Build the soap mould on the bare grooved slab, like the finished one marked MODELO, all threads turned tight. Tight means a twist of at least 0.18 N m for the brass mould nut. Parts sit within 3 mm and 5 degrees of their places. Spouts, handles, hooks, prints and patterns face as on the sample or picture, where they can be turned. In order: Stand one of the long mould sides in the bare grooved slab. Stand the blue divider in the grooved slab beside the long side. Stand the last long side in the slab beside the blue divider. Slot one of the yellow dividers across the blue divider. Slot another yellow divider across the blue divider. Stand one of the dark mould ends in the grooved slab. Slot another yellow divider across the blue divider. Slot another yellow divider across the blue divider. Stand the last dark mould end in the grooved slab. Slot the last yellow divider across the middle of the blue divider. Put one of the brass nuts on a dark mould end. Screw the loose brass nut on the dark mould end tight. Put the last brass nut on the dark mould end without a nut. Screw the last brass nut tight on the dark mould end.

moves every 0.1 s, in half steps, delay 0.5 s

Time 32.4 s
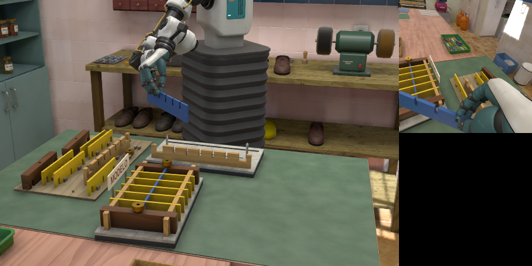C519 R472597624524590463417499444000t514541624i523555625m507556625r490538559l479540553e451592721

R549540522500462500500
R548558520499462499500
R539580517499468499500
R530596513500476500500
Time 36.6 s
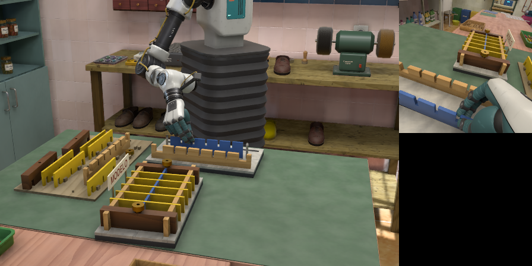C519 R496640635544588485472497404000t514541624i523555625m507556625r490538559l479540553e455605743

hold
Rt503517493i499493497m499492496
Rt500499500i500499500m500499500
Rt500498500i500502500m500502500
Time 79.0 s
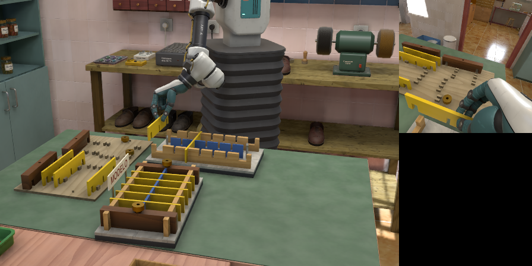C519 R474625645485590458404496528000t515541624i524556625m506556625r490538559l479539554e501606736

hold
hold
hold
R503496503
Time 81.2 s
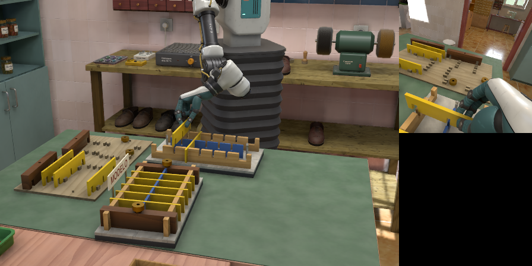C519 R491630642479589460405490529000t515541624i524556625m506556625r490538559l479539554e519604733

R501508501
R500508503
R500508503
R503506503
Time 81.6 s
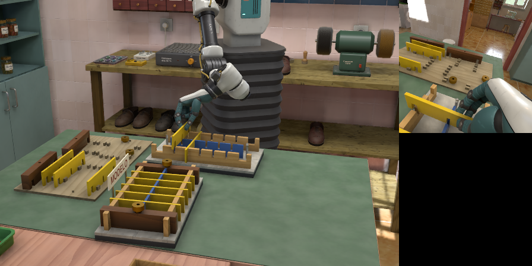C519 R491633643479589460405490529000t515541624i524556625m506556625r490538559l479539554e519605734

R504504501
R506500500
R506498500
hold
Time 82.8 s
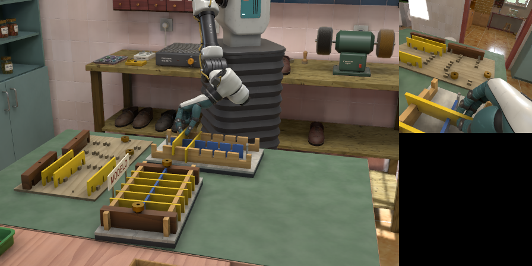C519 R491637642481589459404492528000t515541624i524556625m506556625r490538559l479539554e518605734

R503504503
hold
hold
Rt503524489m499488494
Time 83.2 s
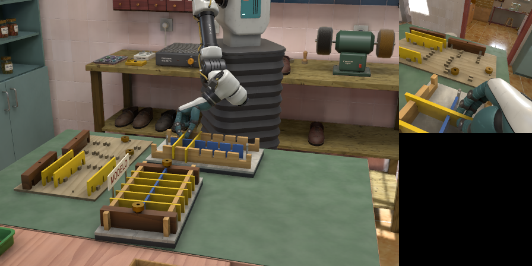C519 R491640642483589458404495528000t515541624i524556625m506556625r490538559l479539554e517606735

Rt501512496i499495498m500494497
Rt500499500i500501500m500501500
Rt500498500i500502500m500502500
Rt500496500i500504500m500504500
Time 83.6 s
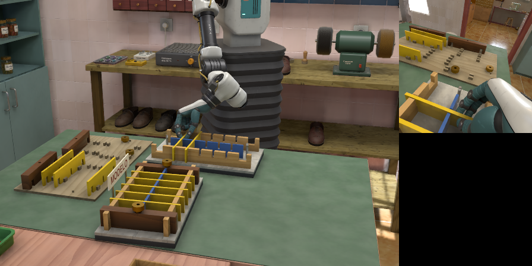C519 R491642643483589459404495528000t515541624i524557625m507556625r490538559l479539554e517606735

Rt500496500i500504500m500504500
hold
Rt500496500i499500500m500501500r500500502l500500502
Rr500501505l500500503
hold
R500498503
Rl500500502
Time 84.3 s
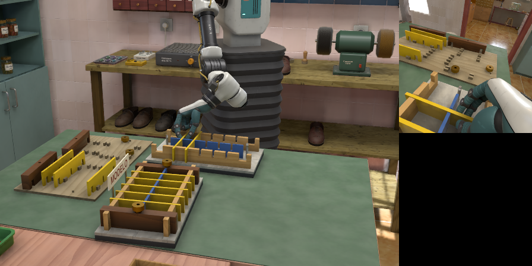C519 R491642643483589458404495528008t515537624i525561625m507560625r490538559l479539554e518606735

Rr500501502
Rl500500502
Rl500500502
R501490501t500492500i500507500m499506500r499501501
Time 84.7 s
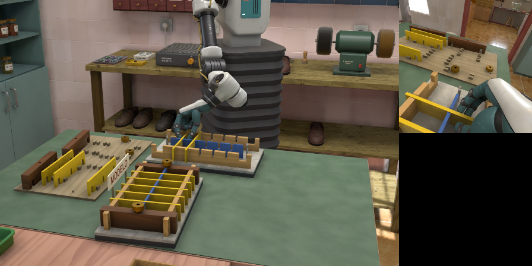C519 R491642642483589458404495528012t515534624i524561625m507562625r491539563l479539556e517606735

R501474501t500491500i500509500m499508500
R496458501t500492500
R476450504m500504500
R452454508500498500500
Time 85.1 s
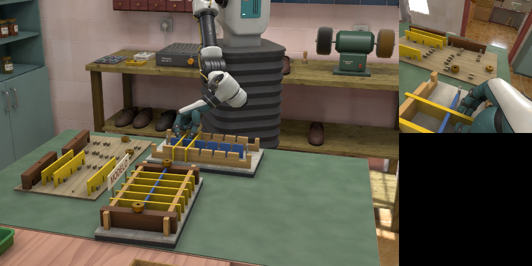C519 R491642643483589458404495528013t515533624i524561625m507561625r491540565l479539558e517606735

R421468511
R398482511500496497500
R390490511500496497500
R388492512499496499500
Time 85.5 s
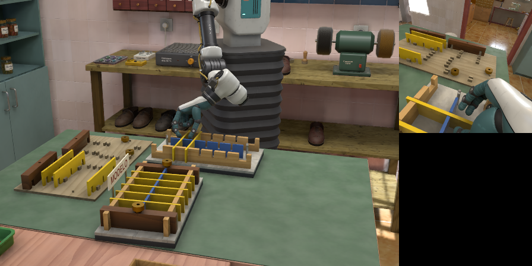C519 R490638642483589458404495528028t515526624i524568625m506568625r490540566l478539560e517606735

R390496513500496500500
R390496513500496500500
R391496512499496499500
R390494511499496499500
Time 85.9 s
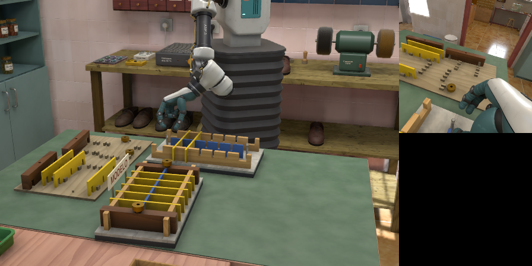C519 R475632644485590458404496527030t515525624i524570625m506570625r490540566l478539560e505607736

R390496511500496497500
R388496512501496499500
R390498513500496500500
R391502512499496499500
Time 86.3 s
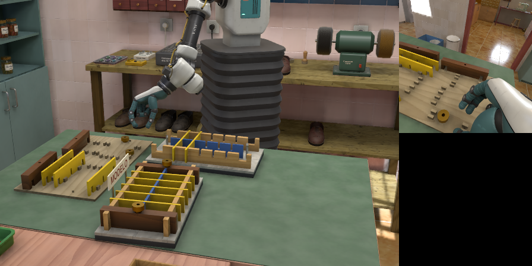C519 R452632647487590458403497523030t515525624i524570625m506570625r490540566l478539560e484605740

R397506512499496499500
R405508512500496500500
R428508509
R455506505500498500500
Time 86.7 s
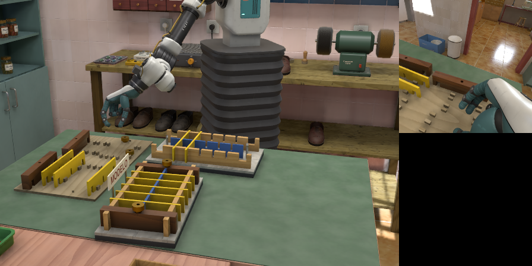C519 R428632649490590457402499520030t515525624i524570625m506570625r490540566l478539560e465597745

R480502503
hold
hold
hold
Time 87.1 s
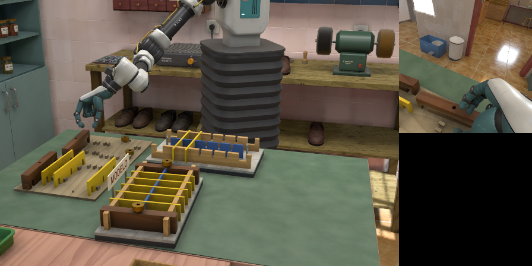C519 R406634651493590457401500517030t515525624i524570625m506570625r490540566l478539560e453588748

R504508501
R503522503
R503530503
R503528500
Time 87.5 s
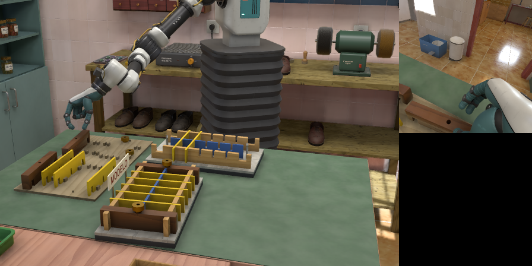C519 R399635652493590457401500516030t515525624i524570625m506570625r490540566l478539560e452586747

R503524500
R504520501
R503516503
R501510501
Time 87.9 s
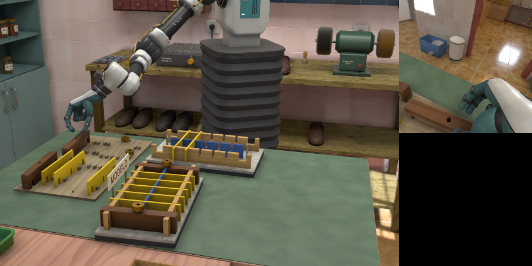C519 R400638652493590457401500516030t515525624i524570625m506570625r490540566l478539560e453588747

R501504501
hold
hold
Rt500506500i500495500m500495500
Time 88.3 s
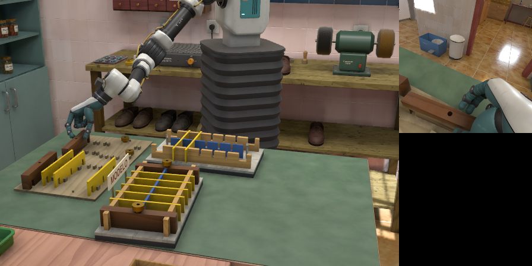C519 R400644652493590457401500516030t515525624i524570625m506570625r490540566l478539560e456590745

hold
Rt500506500i500495500m500495500
Rt500505500i500495500m500495500
Rt500501500i500499500m500499500
Rt501510497i499495499m500495498r500500499l501500499
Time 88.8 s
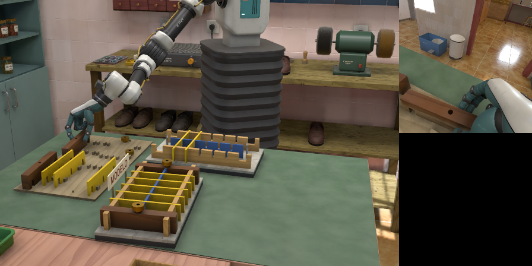C519 R400645652493590457401500516030t515525624i524570625m506570625r490540566l478539560e458591744

R503498503t502520493i498491497m500491496r500500497l501500497
Rt503526490i498488496m500488495
Rt502524491m499488495r500500497
Rt502525491i499487496m499487495r500500497l501501498
Rl501501498
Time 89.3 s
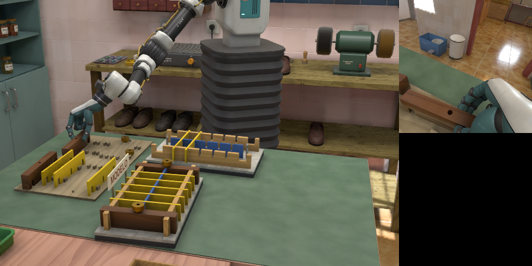C519 R400645652493590457401500516021t515529625i524565626m506565626r490540566l478539560e458591744

Rr500500497l501501498
R501496501r500501497l500500498
hold
Rr500501497l500500498
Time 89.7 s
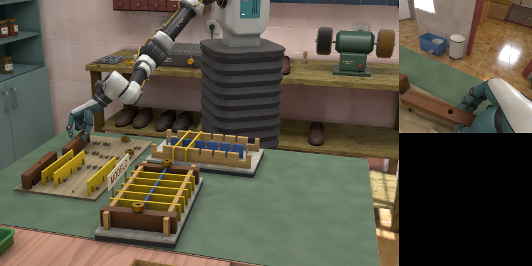C519 R400646652493590457401500516018t515531624i523564625m506564625r490540563l479539557e458591744

hold
R500496500
Rr500501499l500501499
hold
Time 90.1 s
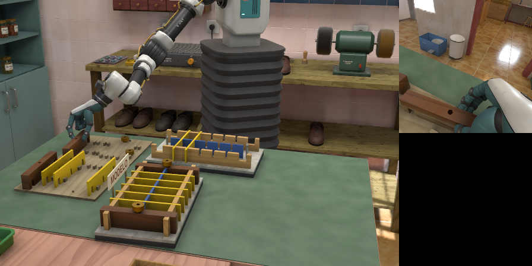C519 R400646652493590457401500516018t515531624i524564625m506564625r490541559l479540554e458591744

hold
Rr500497501
Rl500500499
hold
Rr500498501
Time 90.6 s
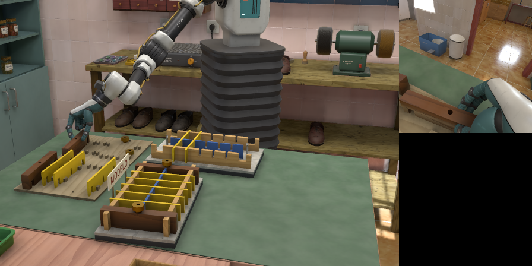C519 R399646652493590457401500516018t515531624i524564625m506564625r490540557l478541552e458591744

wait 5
R503478503
R503456503
R501428501
R506412500
R530420499500502500500
R558444499500504500500
R586466496500504500500
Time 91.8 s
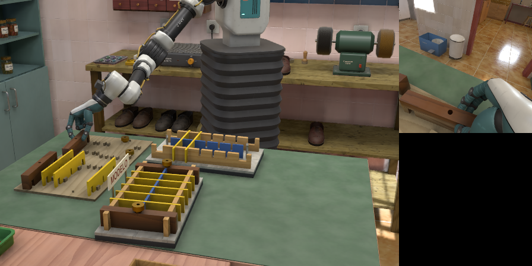C519 R400645652493590457401500516018t515531624i524564625m506564625r490538558l478541551e457590744

R605476495500504500500
R612484494500506500500
R612488494500506500500
R610490492500504500500
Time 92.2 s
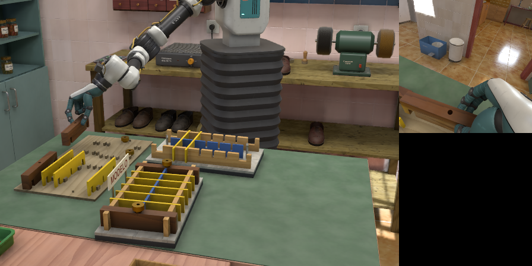C519 R401630652492590457401500517018t515531624i524564625m506564626r490538558l478541551e450585748

R612492494500504500500
R612492494500506500500
R612492494500506500500
R612492494500506500500
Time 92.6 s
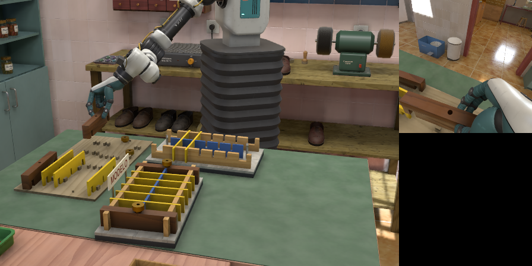C519 R421625650491590457402500521018t515531624i524564625m506564626r490538558l478541551e456591747

R609496496500504500500
R605500495500504500500
R596504495500504500500
R575506496500504500500
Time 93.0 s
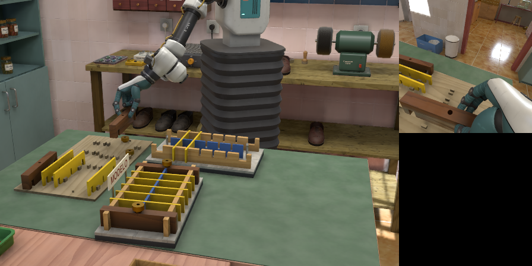C519 R444624649489590458403500524018t515531624i524564625m506564626r490538558l478541551e474601741

R548506500
R524502502
hold
hold
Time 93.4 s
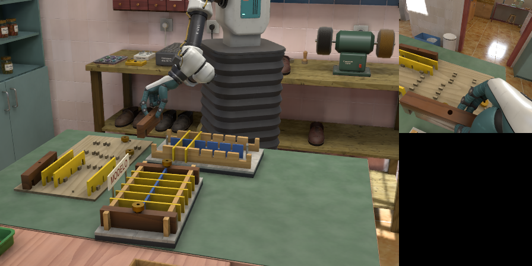C519 R467623647487590458404499528018t515531624i524564625m506564626r490538558l478541551e496606736

hold
hold
R503502503497502500500
R501506504496502501500
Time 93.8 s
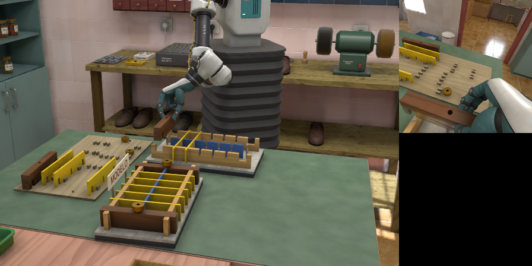C519 R478625646486590459405499530018t515531624i524564625m506564626r490538558l478541551e506606735

R501508504496500501500
R500508503496500501500
R500508503
R503508503
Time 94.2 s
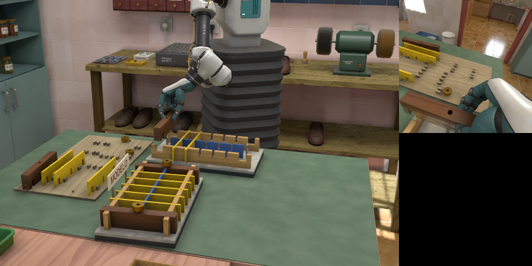C519 R478625646487590459405499530018t515531624i524564625m506564626r490538558l478541551e506606735

R503508503
R503508503
R500508503
R500508503
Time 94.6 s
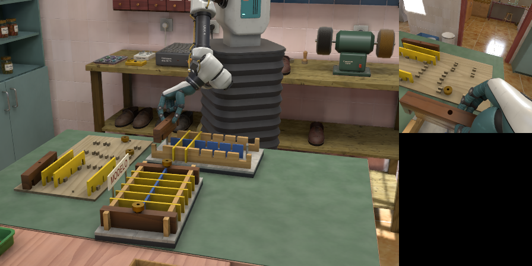C519 R478628646485589456405500531018t515531624i524564625m506564626r490538558l478541551e506607736

R500506503
R503506503
R503508503
R503508503
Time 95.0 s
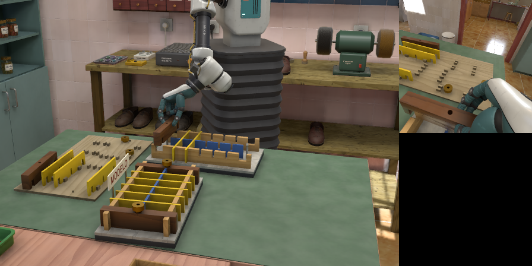C519 R478630646485589456405500531018t515531624i524564625m506564626r490538558l478541551e506607737

R501506501
R501506501
R501508501
R501508504
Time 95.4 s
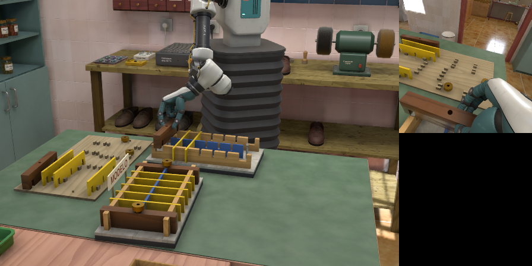C519 R478633646486589456405500531018t515531624i524564625m506564626r490538558l478541551e506607738

R501508504
R501506501
R501506501
R501506501
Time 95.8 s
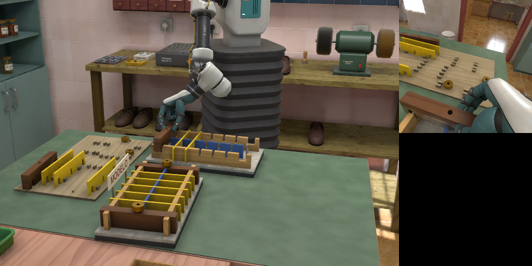C519 R478635646485589456405500531018t515531624i524564625m506564626r490538558l478541551e507608738

R501508504
R500508503
R501508501
R501508501
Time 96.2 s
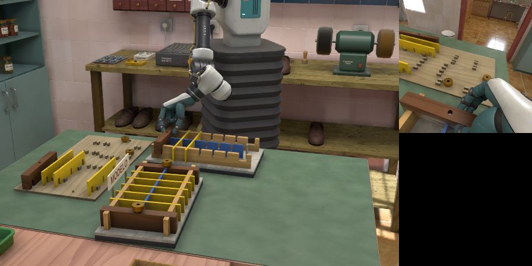C519 R478638646485589456405499531018t515531624i524564625m506564626r490538558l478541551e507608738

R503506503
hold
hold
R500496503
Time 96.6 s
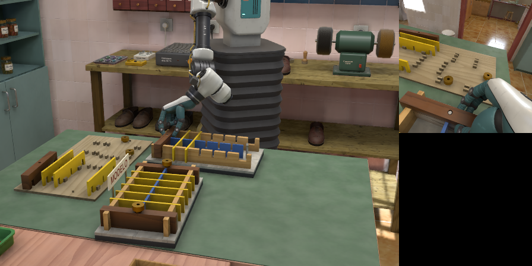C519 R478640646485589456405500531018t515531624i524564625m506564626r490538558l478541551e507608739

hold
Rt502520493i498490497m499490496
R501496501t501508498i499496499m500496499
Rt500499500i500501500m500501500
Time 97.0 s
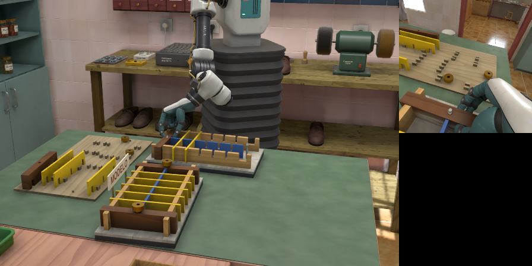C519 R478642646485589456405500531018t515531624i524564625m506564626r490538558l478541551e507608739

Rt500497500i500503500m500503500
Rt500496500i500505500m500505500
Rt500494500i500506500m500505500r500500502l501498502
Rt500496500i500503500m500503500r500501505l501498505
Rr500501504
hold
Rr500501501l500501503
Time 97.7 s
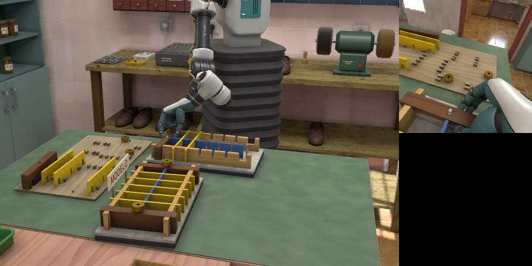C519 R478642646485589456405500531022t515529624i524565626m506566626r490538558l478541551e507608739

Rr500501501l500500504
Rr500501501
Rr500500502
R501494501t500505500i500495500m500494500r500501502
